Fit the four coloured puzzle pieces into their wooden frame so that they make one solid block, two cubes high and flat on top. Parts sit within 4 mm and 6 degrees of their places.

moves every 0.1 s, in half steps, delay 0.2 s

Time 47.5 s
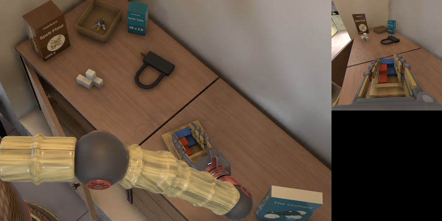C561 R525813403459538583590500544048e474715342

hold
hold
hold
hold
hold
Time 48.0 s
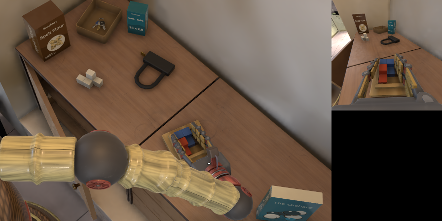C561 R525813403459538583590500544059e474715343

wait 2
R499498497
R500496494
R506490485
R506478481501498498522
R488464497495492496500
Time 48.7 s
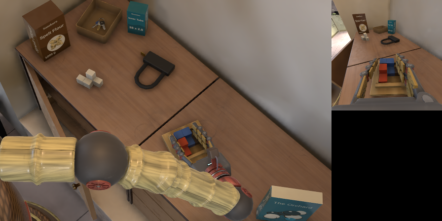C561 R526813402459538583590500544059e474715342

R467454523488484493500
R455458542479470487500
R457468548475460486500
R461474549475454486500
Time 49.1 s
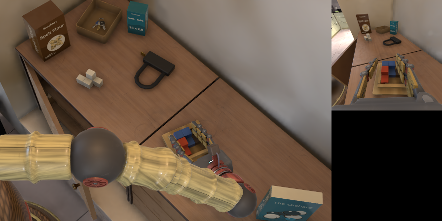C561 R522806404454544577586500551060e471706346

R458478550477452487500
R455480553482450486500
R453482554485448490500
R453486554488448491500
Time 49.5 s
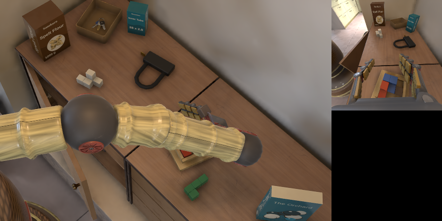C561 R515802413440560553568502574081e469702358

R453490554492448493500
R450492555493446495500
R450492555497446497500
R447496557500448496500
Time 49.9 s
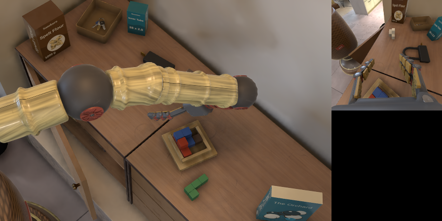C561 R504799426429568518530506595081e465704379

R445496556501448496500
R445496556503448497500
R445500556504448500500
R444502555507448499500
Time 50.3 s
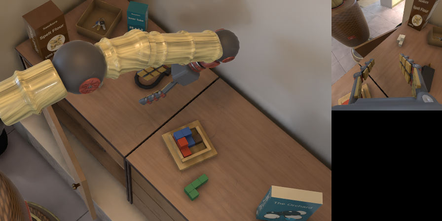C561 R493799438430571489491506599081e458707395

R444506555510450497500
R445510551510450497500
R445514551508450497500
R447518552509448495500
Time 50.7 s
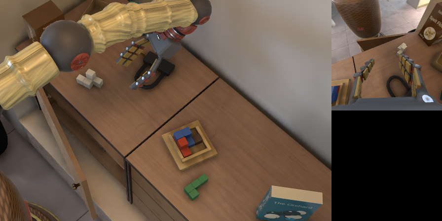C561 R483800449438572470459502591081e452709405

R448522550509448495500
R447526546509450493500
R449530542509454493500
R455530532507468494500
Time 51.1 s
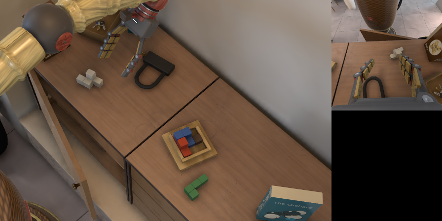C561 R472804461455576453427499569081e440711417

R463532518503484497500
R480522503
R493508497
hold
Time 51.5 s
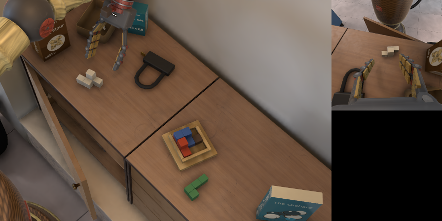C561 R462813468471579447412500548081e430711424

hold
hold
hold
hold
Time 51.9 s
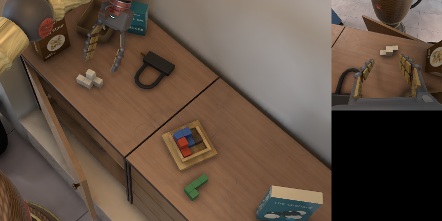C561 R461813468470579447413500549081e430711424

R500496496
R500496494
hold
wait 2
R497498497500500500479
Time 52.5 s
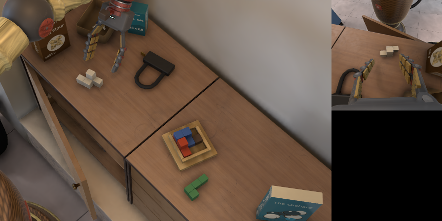C561 R462813468470580447413500549081e430711424

R496500494
R494506489499500497500
R493510486
R491514486
R493514486
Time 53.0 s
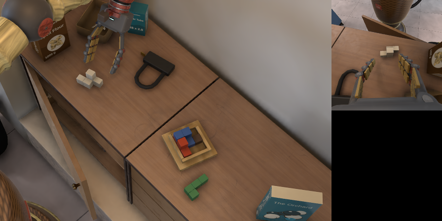C561 R461815466471579447413501549069e430710423

R493514484
R493512484
R494510489
R495506491500500500482
